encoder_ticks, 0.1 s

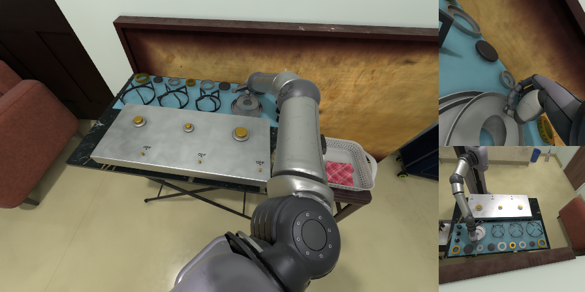R joints 108 57 19 50 -78 -17 46, 556 -601 739, 12 -11 -99, 74 -66 16, 0, tips 14 34 91, 16 45 92, 6 37 54, -8 36 48. Torso joints 632. Base. Head -40 55. Camera 106 -49 1294, 44 -37 -82, -64 -77 0
3279,2695,2267,2618,1161,1857,2571,0,14,34,91,16,45,92,6,37,54,-8,36,48,632,0,0,2048,1593,2674

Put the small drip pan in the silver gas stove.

3248,2700,2317,2591,1207,1830,2500,0,14,30,91,16,50,92,6,37,54,-8,36,48,632,0,0,2048,1594,2674
